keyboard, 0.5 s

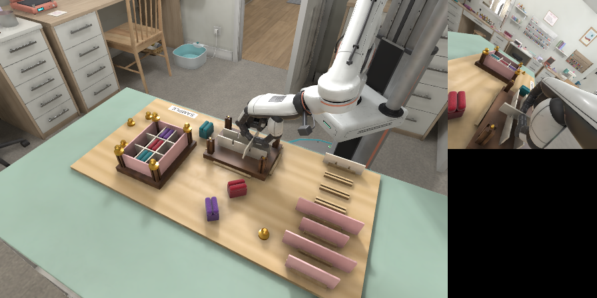R 91 561 608, -19 98 9, -83 -21 52, 0, tips 24 56 154, 26 76 156, 9 64 89, -14 61 79, -31 59 76. Camera 632, 1 70 71, 100 -1 0

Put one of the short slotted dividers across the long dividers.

> d4 f1 s2
